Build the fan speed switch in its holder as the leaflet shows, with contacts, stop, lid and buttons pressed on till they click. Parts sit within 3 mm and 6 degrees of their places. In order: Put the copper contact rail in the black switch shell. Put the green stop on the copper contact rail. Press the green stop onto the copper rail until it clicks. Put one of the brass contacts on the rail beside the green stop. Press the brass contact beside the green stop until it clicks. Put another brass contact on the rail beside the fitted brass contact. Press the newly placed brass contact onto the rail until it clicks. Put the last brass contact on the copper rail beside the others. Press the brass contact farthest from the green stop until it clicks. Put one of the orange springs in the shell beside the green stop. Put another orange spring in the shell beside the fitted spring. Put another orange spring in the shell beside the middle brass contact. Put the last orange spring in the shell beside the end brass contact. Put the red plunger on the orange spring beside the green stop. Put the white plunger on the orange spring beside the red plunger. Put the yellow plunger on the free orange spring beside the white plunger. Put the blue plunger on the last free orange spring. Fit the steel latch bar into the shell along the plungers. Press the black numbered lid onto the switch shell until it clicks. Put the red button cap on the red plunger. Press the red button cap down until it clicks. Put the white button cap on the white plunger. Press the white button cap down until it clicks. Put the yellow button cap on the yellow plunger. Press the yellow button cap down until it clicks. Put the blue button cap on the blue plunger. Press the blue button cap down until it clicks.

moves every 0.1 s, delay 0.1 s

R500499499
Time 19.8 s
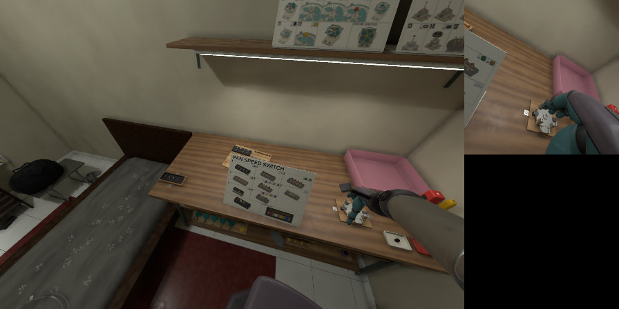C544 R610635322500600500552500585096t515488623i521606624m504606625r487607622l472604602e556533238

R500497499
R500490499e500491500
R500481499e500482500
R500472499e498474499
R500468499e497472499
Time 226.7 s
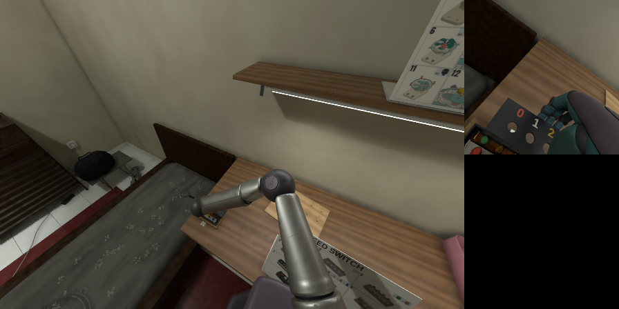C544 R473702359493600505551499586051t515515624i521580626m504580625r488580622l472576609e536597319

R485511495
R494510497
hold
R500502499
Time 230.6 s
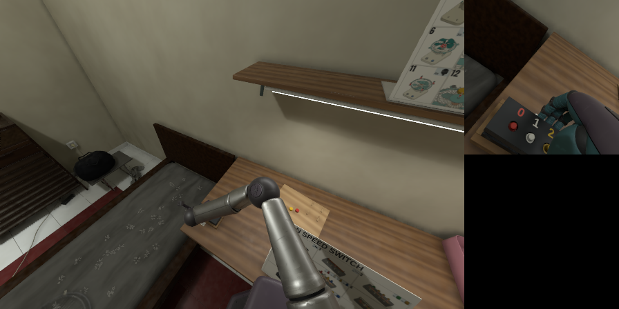C544 R466714355492600505549499587050t516515624i521580626m504580625r488580622l472576609e526606319

R501500498t501530493i500483497m500490498r500496500
R501498498499499500500
R501498498499498500500
R501499499
R501500499499499499500
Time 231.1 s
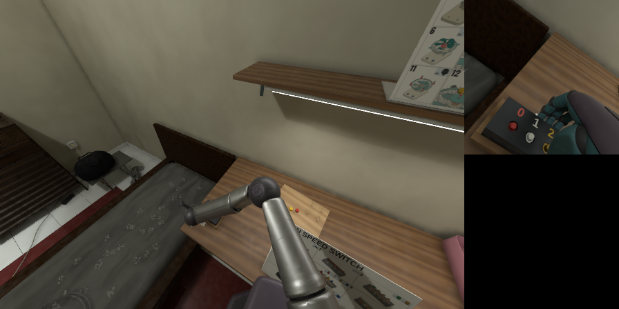C544 R466713354492600504548500588050t516515624i521580626m504580625r487580622l472576609e527606318

R500500499499500498500
R500501499
R500501499499500498500
hold
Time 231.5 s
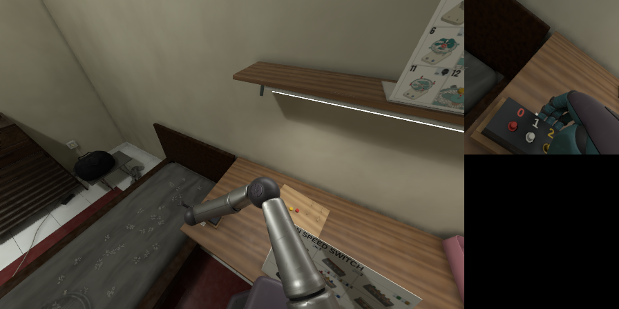C544 R466714354493600503548501588050t516515624i521580625m504580625r487580622l472576609e527606318

hold
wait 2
R501500498
R501502498
R501503498t501529494m500491498r501495499
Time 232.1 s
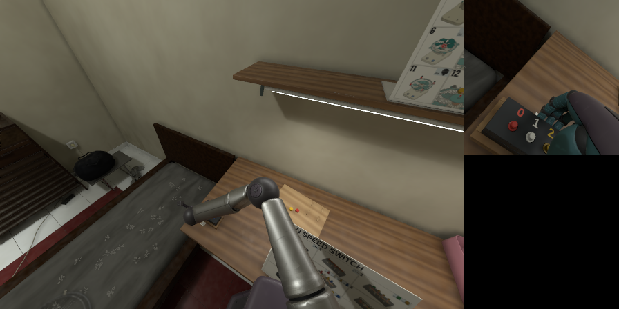C544 R466714354494600503548501588050t516515624i521580625m504580625r487580622l472576609e526607318

R500504499
R500505499
R500506499
R500507498
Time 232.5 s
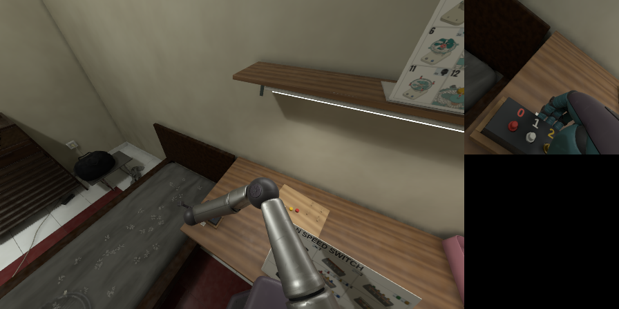C544 R466715355494600503548500588050t515514624i521579625m504579625r488579622l472576609e526607319

R500509498t501531493i499485498
R500510498t501532492i499484497
R500511498
R501511498t502533492r500496500
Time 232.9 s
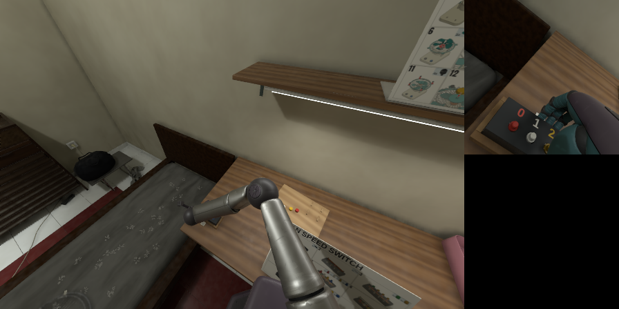C544 R466715355494600503548500588050t515514624i521579625m503579625r488579621l472576609e525608319

Rt503534492i500483498m501491499
R500500500500500500500
R501500499
hold
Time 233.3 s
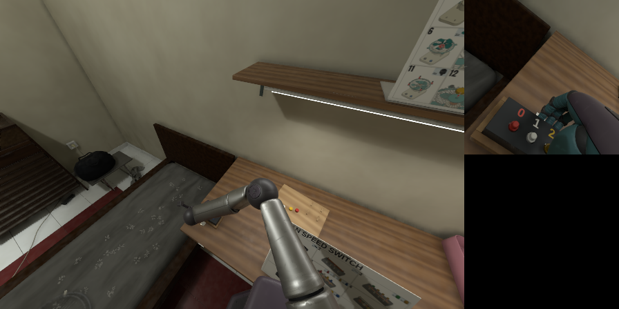C544 R465715355494600503548500588050t515514624i521579625m504579625r488579622l472576609e525608319

R501501498
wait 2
R501501498
Rt501525495i499487498m500493499r500497499
Rt500508499i500496499m500498499r500499500
Rt500499500i500501500m500501500r500501500l500501500
Rt500497500i500503500m500503500r500503500l500504500
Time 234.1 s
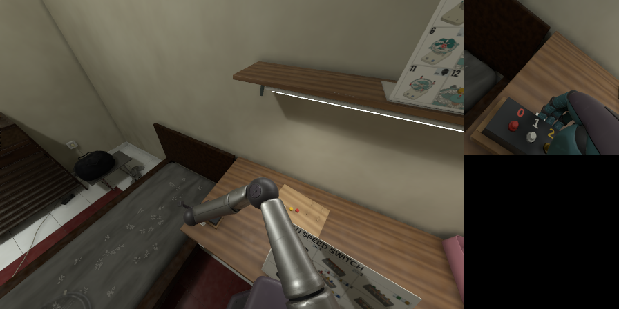C544 R466715355494600503548500588053t516513624i521580625m504580625r488580622l472576609e526607318

Rt500495500i500505500m500505500r500505500l500506500
Rt500491500i500509500m500509500r500508500l501511500
Rt500494500i500505500m500505500r500505500l501508501
Rt500498500
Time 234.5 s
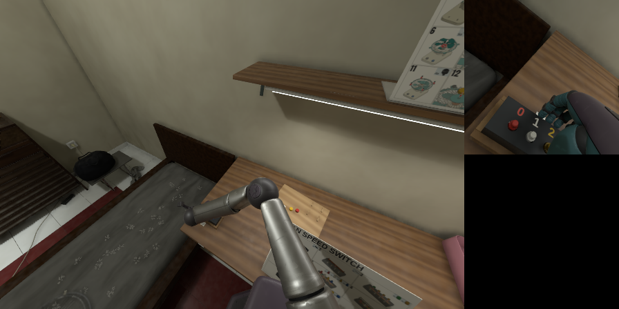C544 R466715354494600503548500588067t515506624i521588625m504588625r488587622l472586609e526607318

R500497499i500499500m500499500l500501500
R500489499l500501500
R500480499
R501473498
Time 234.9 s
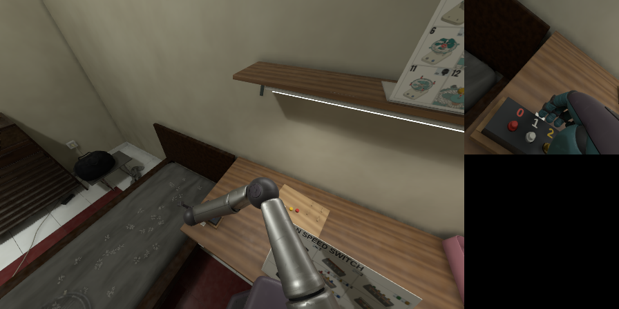C544 R466714354494600503548500588067t515506624i521588625m504588625r488588622l472589609e526607318

R501474498
R501481498
hold
hold
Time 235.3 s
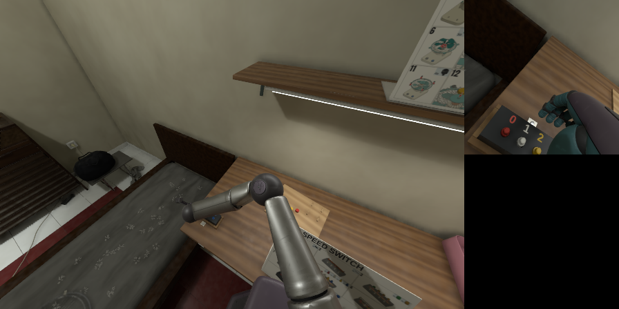C544 R466706354494600503548500588067t515506624i521588625m504588625r488588622l472589609e528601318

hold
R500499499
hold
Ri500501500m500499500
Rt499496501i498505501m500489498r500494499l500499500
Rt499489500i496512500m501467481r500472489l502481501
Rt500485499i495513499m502461463r501455466l505459489
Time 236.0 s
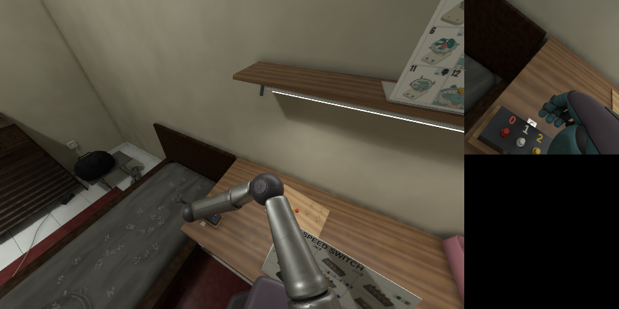C544 R466706354494600503548500588068t515503625i520592626m504580624r488583621l473588610e528601318

Rt500487498i496511498m502471458r502463450l507453464
Ri498506498r502483458l504473453
Rt500497499r500497479l501492467
Rm500499494r500500495l499502487
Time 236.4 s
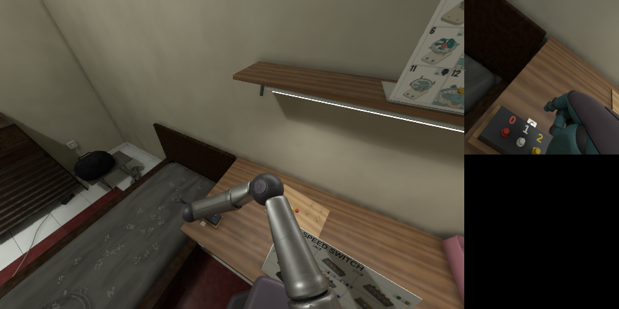C544 R466706354494600503548500588070t515489623i516604624m506544581r490540572l479538576e528601318

Rm500500496r500500498l501500498
Rl501500498
hold
Rl500500498
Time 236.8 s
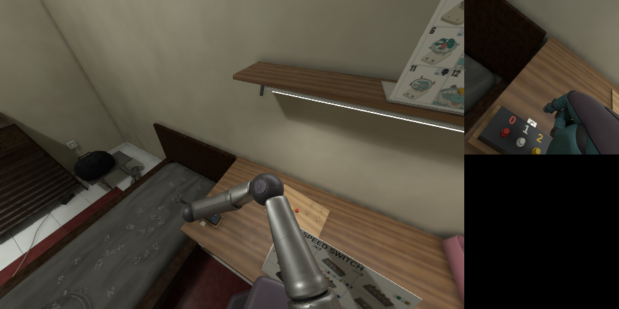C544 R466706354494600503548500588070t515488623i515602625m506543575r490540566l479539562e528601318

Rl500500498
Rt500504501i499498500
R506495499t500517501i499488500
R514489499t500516501i500490500
R528487500t500513500i500493499
R542488501499501500500t500513500i500491499
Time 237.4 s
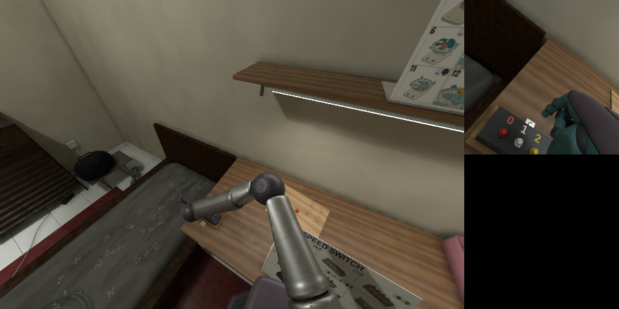C544 R468705354494600503548500588050t515502624i515591626m506543575r490540566l479539560e530599318

R557492503499501499500t500514500i500489500
R568496504t500513500i500488500
R574498507499501499500t500510500i500488500
R577499511t500499500i500498500e554484495
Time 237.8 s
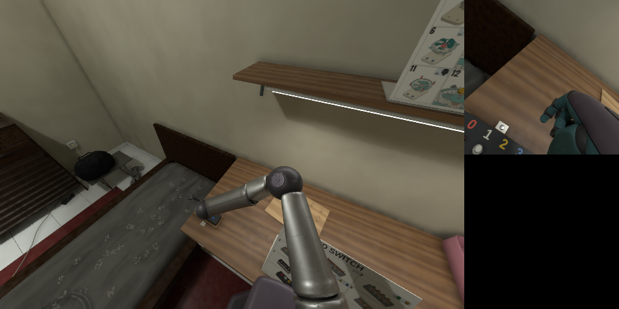C544 R487702356495600503549500587027t515518624i515578625m506543575r490540566l479539560e546591318

R577499516500501499500t501509498i501489498m500500498r500501499l500501498e553487493
R576499519500501499500t500502500i500495500m500501500r500501500l500500499e551489491
R575499523500501499500t500503500r500500501e547491490
R574499527499501499500t500504500i500495500m500501500r500500501e543493489
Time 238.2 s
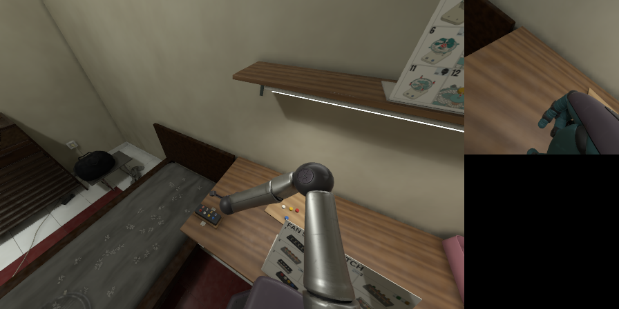C544 R512702362496600502550500587018t515524624i515569625m506543574r490541565l478539559e563586315

R573499530499501499500t500499500i499500500e541495488
R573499531t500500501i500501500e538497488
R573499527500501499500m500499501e537498487
R575499523
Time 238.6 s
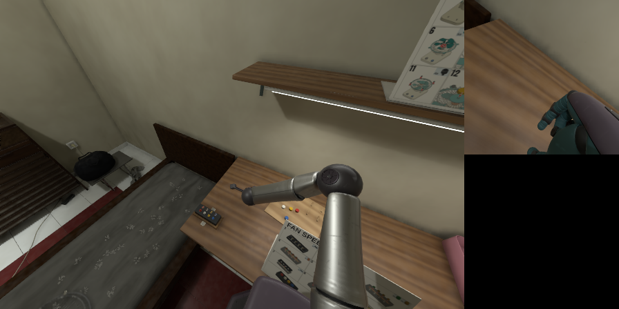C544 R533702370496600501551501586017t515524624i515568625m506544574r490540566l478539559e573585312

R577499514500501499500
R578499505500501499500
R577499493500501499500t500500499
R576499482500501499500e537492473
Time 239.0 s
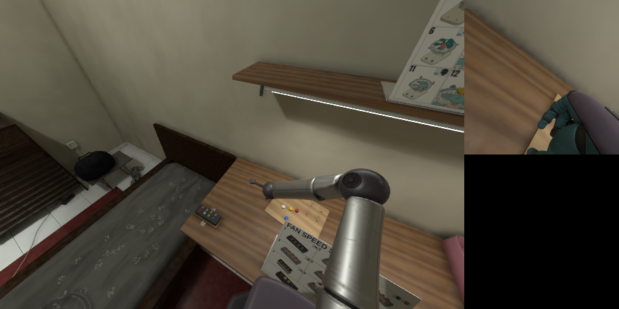C544 R558702377498600501551501586017t515524625i515569625m506543575r490540566l478539559e585584307

R571500474500501499500e536492471
R566502469500501499500e534494471
R557506470500501499500e530498475
R549510473e527502479
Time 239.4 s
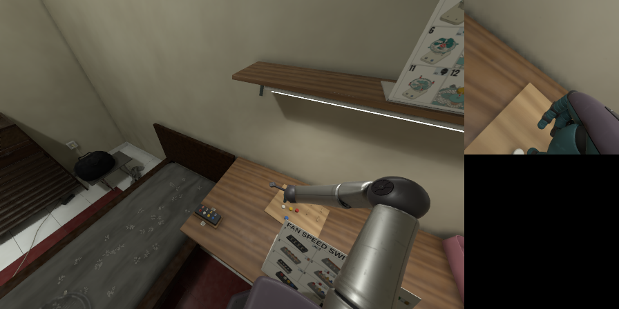C544 R582702371499600500552500585017t515524624i515569625m506543575r490540566l478539559e597580298

R538515478e523509485
R528518484500501500500e519514491
R518518489e514516496
R510516494500501499500e510516500
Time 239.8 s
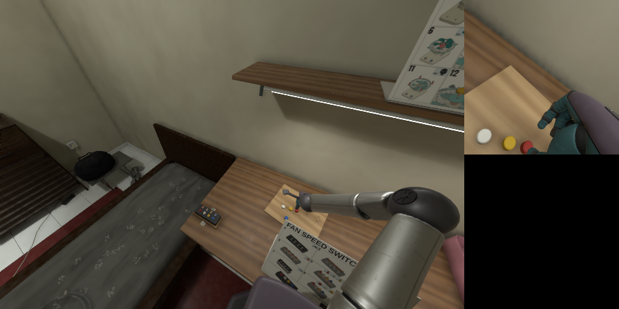C544 R597707363499600500553500585017t515524624i515569625m506543575r490540566l478539559e606584291

R505511496e505511502
R501506498e502506502
R500501499500500500500e500502501
R499500499
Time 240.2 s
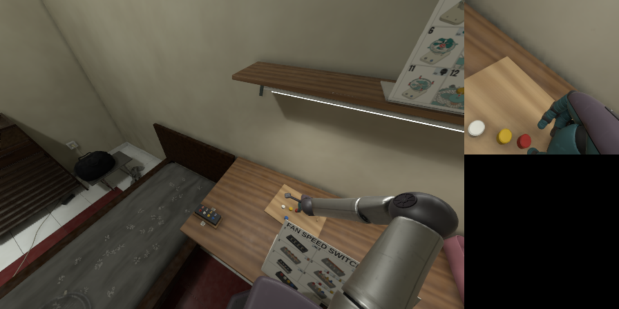C544 R599711362500600500554500584017t515524624i515569625m506543575r490540566l478539559e607586292

hold
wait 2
R499506500
R498512501
R497517501
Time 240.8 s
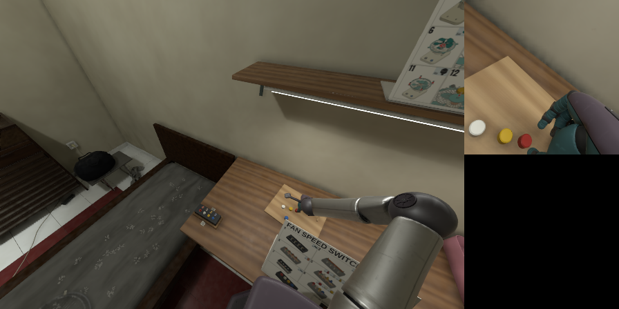C544 R599711362500600500554500584017t515524624i515569625m506543575r490540566l478539559e608587292

R498517501
R499514500
R500510499
hold
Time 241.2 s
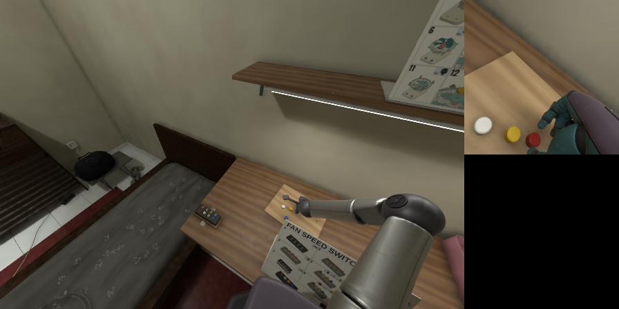C544 R598717362500600500553500584017t515524624i515569625m506543575r490540566l478539559e608592294

R500502499
hold
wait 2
Rt500504500i500496500
hold
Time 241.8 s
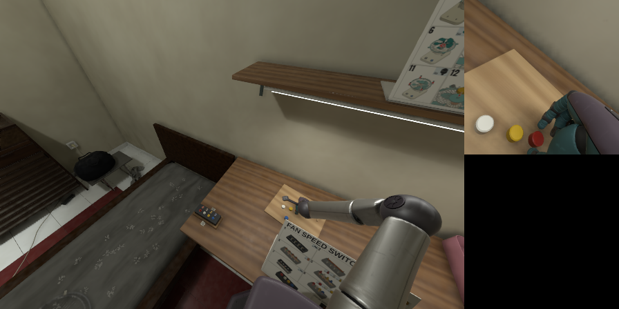C544 R598719362500600500554500584017t515524624i515569625m506543575r490540566l478539559e609593294

Ri500496500
Rt500503500i500495500
Rt500503500
Rt500503500i500495500
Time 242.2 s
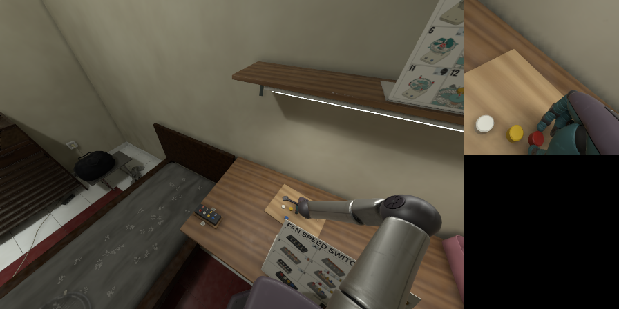C544 R598719362500600500554500584010t515529624i515564625m506543575r490540566l478539559e609593294

Rt500499500i500498500
Rt500505499i501494498m500500498r500500499
Rt501511497i502489496m500500497r500500497l501501498
Rt501515496i502487496m500500497l501501497
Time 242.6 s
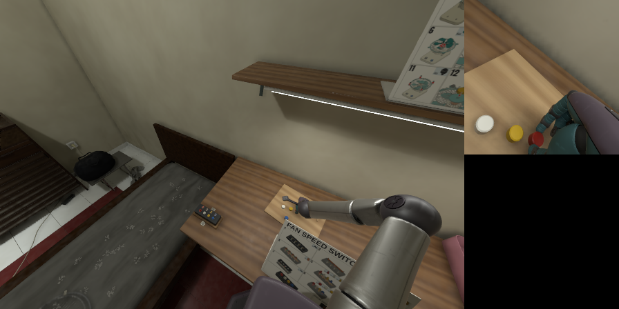C544 R598719362500600500554500584009t515529624i516561625m506543574r490540566l478539559e609593294

Ri502489496m500500497r500500497
R500498499i502488496m500500497r500500497l501500498
R500494499i502487496m500500497r500500497l501500498
R500487499m500500497r500500497l500500498
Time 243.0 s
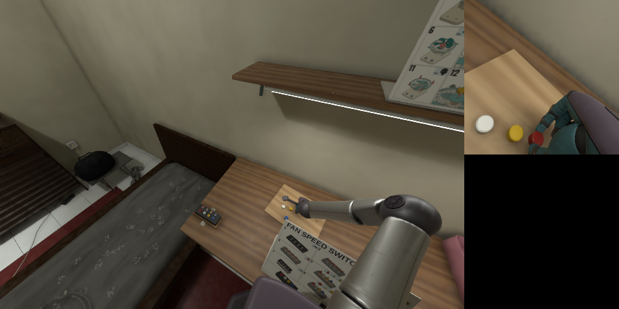C544 R598718362500600500554500584007t515530624i516561625m507543569r490540561l479540555e608593294

R499478500
R493468503m500500497r500501497l500500498e489473496
R483461508e482468499
R466463517t502514496m500500497r500501498l500501498e473472508
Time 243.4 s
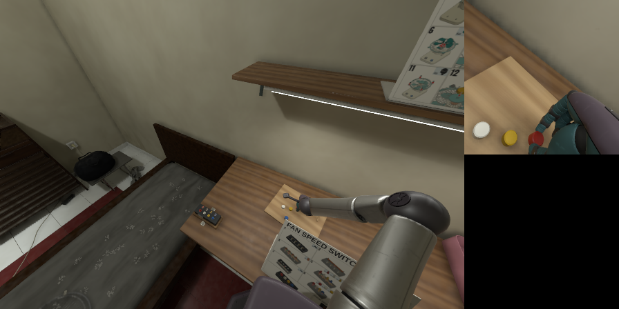C544 R597711363500600500554500584007t515530624i516561625m507544566r490541558l479540553e607588293

R450470526e465481519
R437482532500499500500m500501498r500501498l500501499e462495527
R430491533e461505531
R426496528e460510532
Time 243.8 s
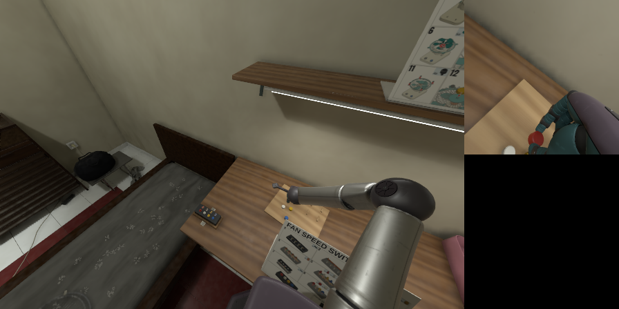C544 R578702373500600500553500585008t515530624i516561625m507544564r490542556l478541551e594581300

R423498522e459512530
R421499513500499500500e459511527
R420499504e458511524
R420499493
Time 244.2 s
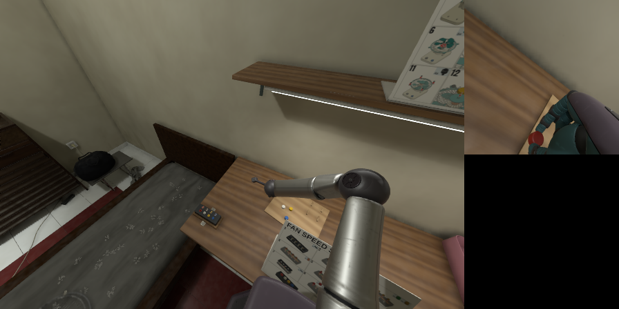C544 R555702379500600500553500585008t516530624i516561625m507545563r490542556l478541551e584584307

R421499485
R423499477500499500500
R424499471
R425499468
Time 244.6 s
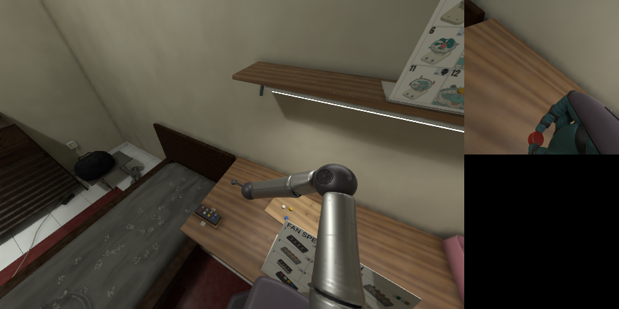C544 R529702374500600500552500585008t516530624i516561625m507545563r490542556l478541551e570586313

R424499468
R424500471
R423499475500499500500e450517508
R422499479
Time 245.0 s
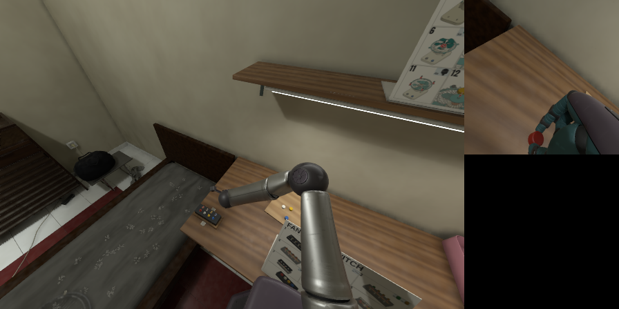C544 R504702364500600500552500586008t516530624i516561625m507545563r490542556l478541551e554588317

R422499482
R424499487
R427500491
R435500494
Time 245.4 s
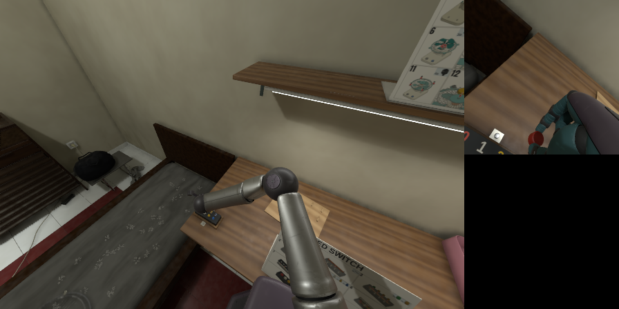C544 R476702359500600500551500586008t516530624i516561625m507545563r490542556l478541551e532596318

R443502496500499501500
R454504497
R464508498
R477510498
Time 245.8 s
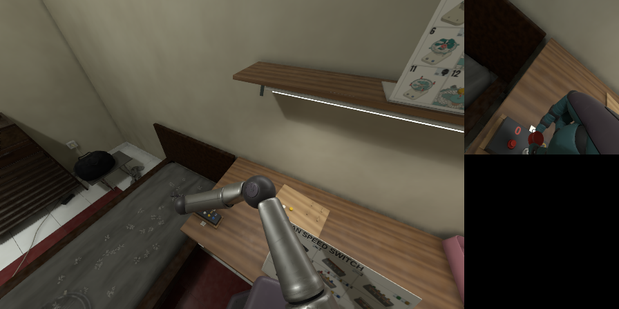C544 R460703358500600499550501586008t516530624i516561625m507545563r490542556l478541551e522601316

R488511498
R496507499501500500500
hold
hold
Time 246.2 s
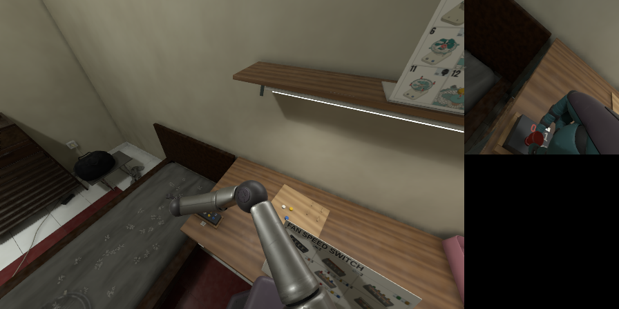C544 R456706358500600500550500586008t516530624i516561625m507545563r490542556l478541551e517606315

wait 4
R501499499
R502499499
R502501500
R502503500
R501505499
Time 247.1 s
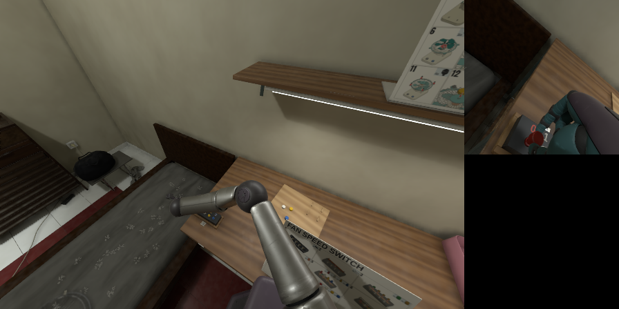C544 R456706358500600500550500586008t516530624i516561625m507545563r490542556l478541551e517606315

R501506499
R501506498
R501505499
hold
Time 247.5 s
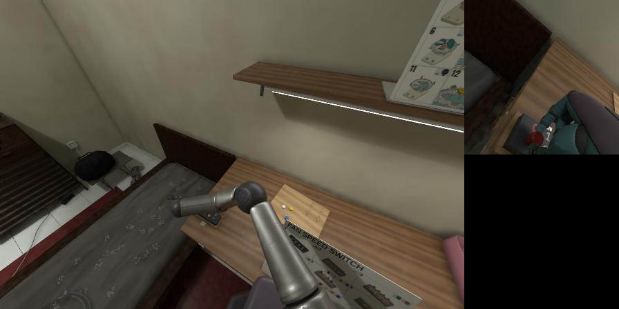C544 R456709358500600500550500586008t516530624i516561625m507545563r490542556l478541551e516608315

R500501499
hold
hold
hold
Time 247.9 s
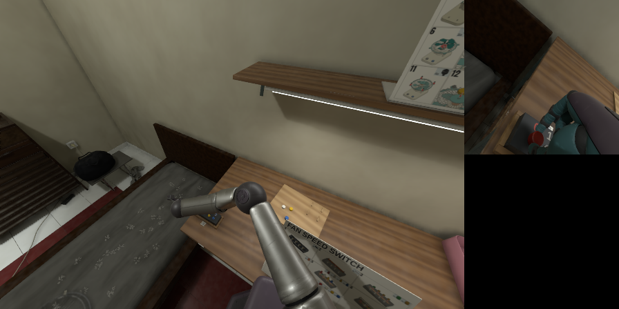C544 R456709358500600500550500586008t516530624i516561625m507545563r490542556l478541551e516608315

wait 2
Rt501509498i501492498r500501500
Rt500502500i500498500r500501500
Rt500498500i500501500r500499500
Rt500496500i500503500r500499500
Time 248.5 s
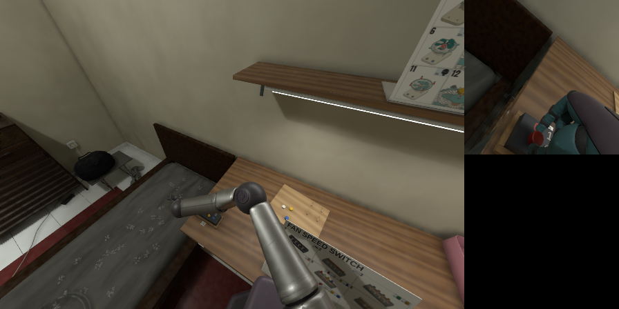C544 R456709358500600500550500586009t515530624i516562626m507545563r490543556l478541551e516608315

Rt500496500i500504500
Rt500497500i500503500
Rt500499500i500504500m500499504r500499502l500499503
Rm500500506r500499506
